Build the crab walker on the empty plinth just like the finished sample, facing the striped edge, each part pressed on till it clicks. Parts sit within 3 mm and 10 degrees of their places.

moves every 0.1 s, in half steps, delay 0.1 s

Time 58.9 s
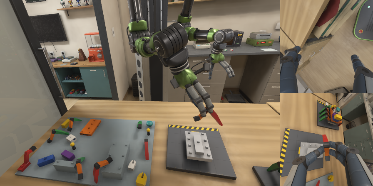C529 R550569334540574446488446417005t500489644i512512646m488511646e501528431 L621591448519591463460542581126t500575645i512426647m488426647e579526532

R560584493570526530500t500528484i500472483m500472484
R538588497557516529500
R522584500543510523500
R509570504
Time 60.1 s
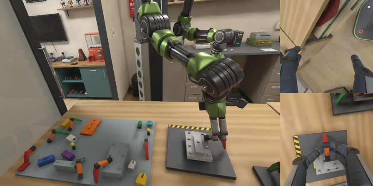C529 R562594333516597482478486404006t500489644i512511645m488511646e517512402 L621591448519591463459542581126t500575645i512426647m488426647e579526532

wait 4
R497500501
hold
hold
hold
R497496503504500500500
R495496502508500497500
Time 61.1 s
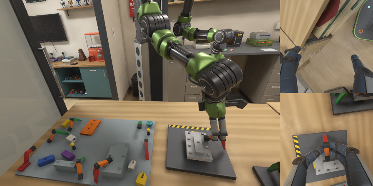C529 R561594333516597482478486404006t500489644i512511645m488511646e517512402 L621591448519591462460542581126t500575645i512426647m488426647e579526532

R494498499
R496504500
R497506501
R497506501
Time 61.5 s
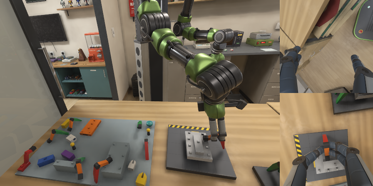C529 R561594333517597485478489403006t500489644i512511645m488511646e517510400 L621591448519591462460542581126t500575645i512426647m488426647e579526532

R497506503
R498506504
R498506504
hold
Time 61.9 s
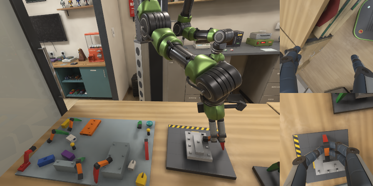C529 R561595333517597485478489403005t500489644i512512645m488511646e517510399 L621591448519591462459542581126t500575645i512426647m488426647e579526532

hold
hold
R497502503
R497500503
